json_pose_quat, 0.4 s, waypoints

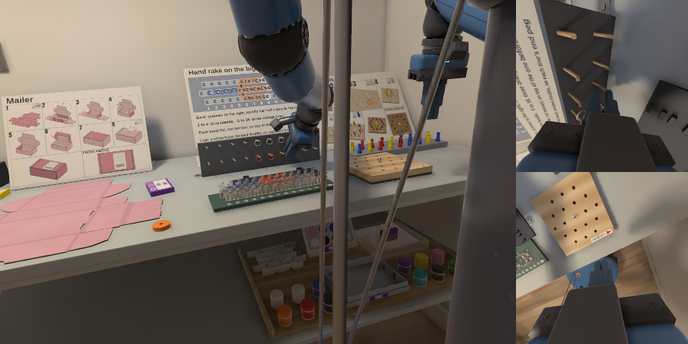R 435 -187 163, 14 0 -99, 0 -100 0, 2. L 651 110 51, 61 30 -73, -74 -11 -66, 11. Base. Camera -223 172 250, 96 4 -28, 2 -100 -8
{"right": {"position": [0.435, -0.187, 0.163], "rotation": [0.001, 0.998, 0.002, 0.070], "gripper": 0.002}, "left": {"position": [0.651, 0.110, 0.051], "rotation": [0.330, -0.727, 0.580, -0.158], "gripper": 0.011}, "base": [0.000, 0.000, 0.000]}

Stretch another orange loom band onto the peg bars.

{"right": {"gripper": 0.006}, "left": {"position": [0.653, 0.114, 0.047], "rotation": [0.331, -0.730, 0.577, -0.155], "gripper": 0.009}}
